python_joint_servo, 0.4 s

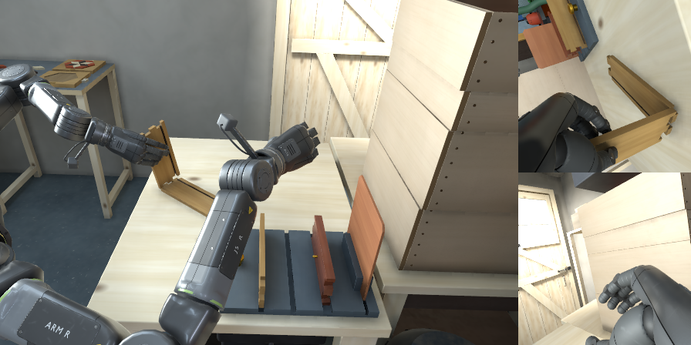R joints 86 68 -50 98 68 -34 67, 634 -324 283, 61 65 -45, 78 -41 47, 44, tips 15 18 124, 21 76 125, 4 76 125, -12 77 122, -27 79 109. L joints 118 40 -97 130 45 -61 -1, 508 58 124, 85 21 -48, -14 98 17, 4, tips 16 -39 124, 22 -59 123, 3 -56 119, -13 -81 122, -27 -83 109. Torso joints 189. Base. Camera 96 -798 642, 59 61 -53, 73 -68 4
right.servo_j([1.502, 1.195, -0.873, 1.709, 1.194, -0.599, 1.177])
right.gripper.move(0.044)
right.move_thumb(0.015, 0.018, 0.124)
right.move_index(0.021, 0.076, 0.125)
right.move_middle(0.004, 0.076, 0.125)
right.move_ring(-0.012, 0.077, 0.122)
right.move_little(-0.027, 0.079, 0.109)
left.servo_j([2.064, 0.705, -1.696, 2.266, 0.789, -1.057, -0.016])
left.gripper.move(0.004)
left.move_thumb(0.016, -0.039, 0.124)
left.move_index(0.022, -0.059, 0.123)
left.move_middle(0.003, -0.056, 0.119)
left.move_ring(-0.013, -0.081, 0.122)
left.move_little(-0.027, -0.083, 0.109)
torso.move(0.189)
base.move(0.000, 0.000, 0.000)

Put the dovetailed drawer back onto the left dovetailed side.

right.move_thumb(0.015, 0.017, 0.124)
right.move_index(0.021, 0.077, 0.125)
left.servo_j([2.074, 0.709, -1.688, 2.186, 0.930, -0.999, -0.089])
left.gripper.move(0.000)
left.move_thumb(0.020, -0.069, 0.108)
left.move_index(0.021, -0.045, 0.117)
left.move_middle(0.005, -0.046, 0.113)
